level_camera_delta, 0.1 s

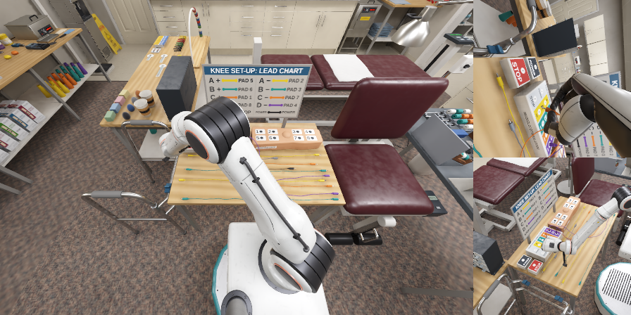R -175 720 623, 54 79 28, -33 -11 94, 0, tips 25 54 154, 26 78 156, 9 64 89, -14 61 79, -31 60 72. Base. Head 0 54. Camera 864, 0 81 58, 100 0 0

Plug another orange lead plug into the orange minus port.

R531496513506497482500t503519490i504482489m500500500r500500500l501499500
